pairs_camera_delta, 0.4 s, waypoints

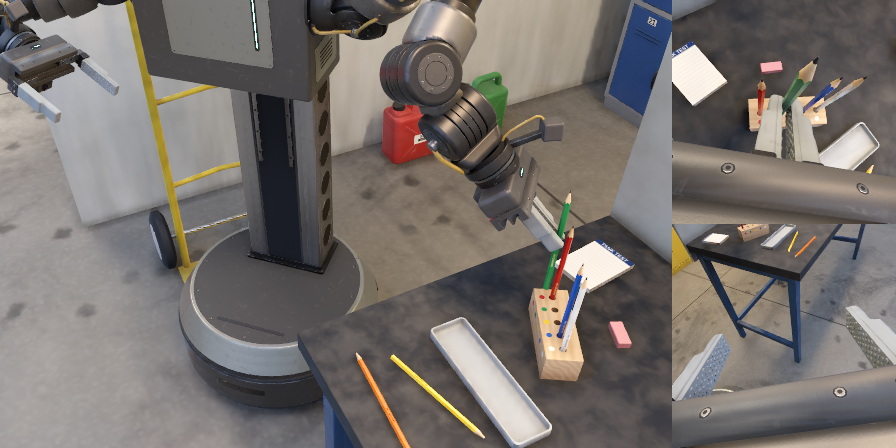R -397 -196 1048, 78 62 -11, -49 48 -73, 110. L 287 18 883, 66 69 29, -34 62 -71, 6. Camera 769, -1 -76 -65

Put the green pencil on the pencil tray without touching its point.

R: position x=+0 y=+0 z=+0 | L: position x=-37 y=-2 z=+6 rotation rx=+14.3 ry=+19.6 rz=+9.1 grip=-6
